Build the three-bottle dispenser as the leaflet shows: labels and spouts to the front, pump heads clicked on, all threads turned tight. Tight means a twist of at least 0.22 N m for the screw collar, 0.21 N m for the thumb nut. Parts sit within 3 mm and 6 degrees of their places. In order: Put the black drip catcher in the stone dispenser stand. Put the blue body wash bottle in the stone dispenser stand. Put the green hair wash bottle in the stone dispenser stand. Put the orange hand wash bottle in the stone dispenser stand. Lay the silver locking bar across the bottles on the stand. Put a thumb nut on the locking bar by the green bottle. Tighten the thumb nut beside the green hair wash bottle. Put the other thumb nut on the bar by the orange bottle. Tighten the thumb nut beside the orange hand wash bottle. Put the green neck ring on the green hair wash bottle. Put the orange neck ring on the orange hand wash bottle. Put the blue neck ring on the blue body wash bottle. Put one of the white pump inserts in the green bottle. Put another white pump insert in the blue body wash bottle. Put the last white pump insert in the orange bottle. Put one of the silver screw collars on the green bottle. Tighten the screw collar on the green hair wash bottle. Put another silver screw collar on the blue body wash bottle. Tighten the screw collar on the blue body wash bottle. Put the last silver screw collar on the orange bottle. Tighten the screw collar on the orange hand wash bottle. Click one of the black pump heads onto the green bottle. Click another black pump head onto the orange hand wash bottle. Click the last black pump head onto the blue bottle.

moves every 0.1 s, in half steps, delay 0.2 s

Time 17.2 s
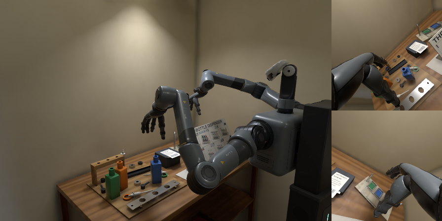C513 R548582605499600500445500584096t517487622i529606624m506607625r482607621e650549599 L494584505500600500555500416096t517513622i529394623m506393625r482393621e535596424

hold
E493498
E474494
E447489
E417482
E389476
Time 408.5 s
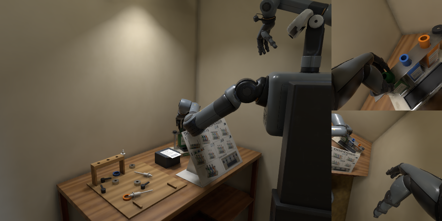C513 R640488563535592482490522597096t517487622i529606623m506607625r482607621e701466508 L534620631501600499520498402041t517481624i526424625m506423625r486457556e540578518

Lt499502500r500501505
L500498500r500501505
L500488500r500501505
L500474500
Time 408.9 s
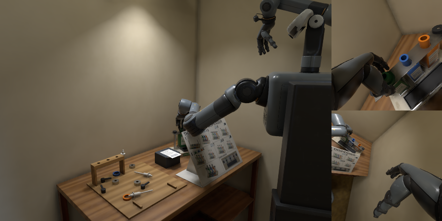C513 R640488563535592482490522597096t517487622i529606623m506607625r482607621e701466508 L534620631501600499520498402050t517487624i527420625m506420625r487459562e540578518

L500464500
L499460498
L500464500
L500474500
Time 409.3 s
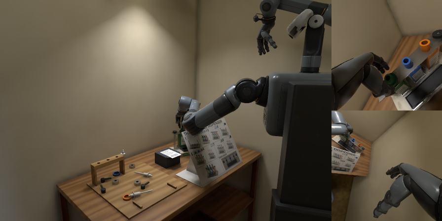C513 R640488563535592482490522597096t517487622i529606623m506607625r482607621e701466508 L534615631501600499520498402051t517487624i527420625m506420625r487460566e539577518

L500486500
hold
hold
L490482480t500502500i500498500m500498500
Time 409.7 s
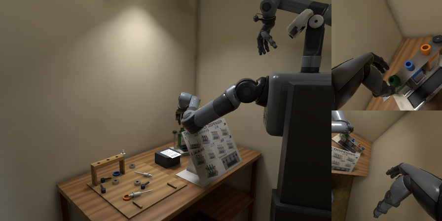C513 R640488563535592482490522597096t517487622i529606623m506607625r482607621e701466508 L534610631501600499520498402051t517487624i527420625m506420625r487460566e538576519

L478470459
L464486433500502500500m500498500
L454508413500504500500
L449520407
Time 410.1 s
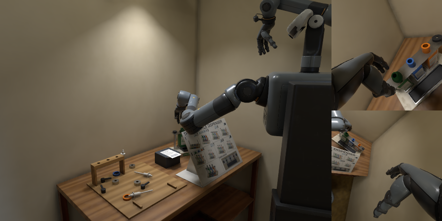C513 R641488563535592482490523597096t517487622i529606623m506607625r482607621e701466508 L531606625501600499519499402054t517488624i527418625m506418625r487460566e536575515

L450524408500502500500
L450526408
L452526407499502498500
L452524407497504499500
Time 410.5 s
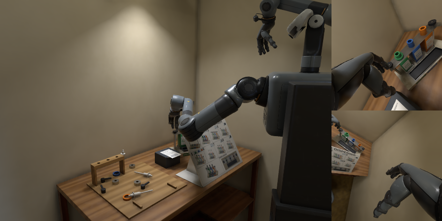C513 R640488563535592482490522597096t517487622i529606623m506607625r482607621e701466508 L520610604501600500517500402055t517489624i527418625m506418625r487460566e533576496

L449524407e507486419
L449526407500502500500e511484421
L452526407500502500500
L452526407500502500500
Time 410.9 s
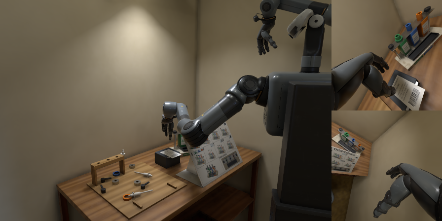C513 R640488563535592482490522597096t517487622i529606623m506607625r482607621e701466508 L509616584501600499516499401055t517489624i527418625m506418625r487460566e534575477

L450524408500502500500
L450524408499502498500
L452526407499504498500
L452526407
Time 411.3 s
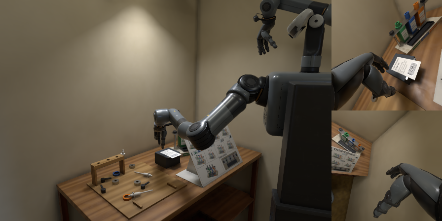C513 R640488563535592482490522597096t517487622i529606623m506607625r482607621e701466508 L498621564500600500514500401055t517489624i527418625m506418625r487460566e538572462

L453524409500502500500e531512470
L452524407e532518479
L452526407499502498500
L450524408e514504489
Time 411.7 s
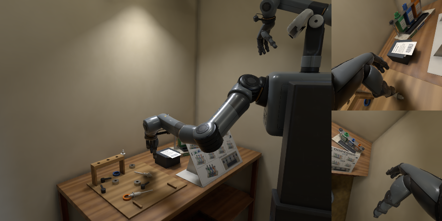C513 R640488563535592482490522597096t517487622i529606623m506607625r482607621e701466508 L487626543500600500512500401055t517489624i527418625m506418625r487460566e543571452

L451524410500504500500e517516496
L453526409e509508499
L454524411500502500500
L453524409500502500500
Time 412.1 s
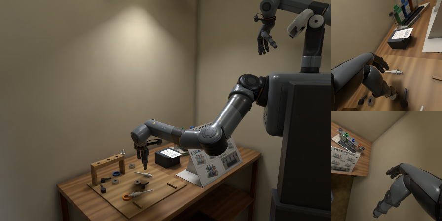C513 R640488563535592482490522597096t517487622i529606623m506607625r482607621e701466508 L476632523500600500510500401055t517489624i527418625m506418625r487460566e548573450

L453524409
L451524410498502501500
L454524413498504501500
L466524436
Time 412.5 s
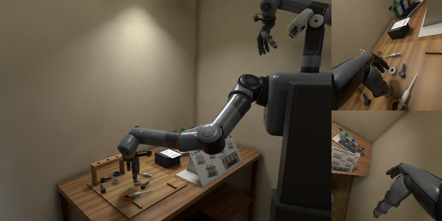C513 R641488563535592482490522597096t517487622i529606623m506607625r482607621e701466508 L465637503500600501509500400055t517489624i527418625m506418625r487460566e546572450

L478524459
L490514480500500500500
hold
hold
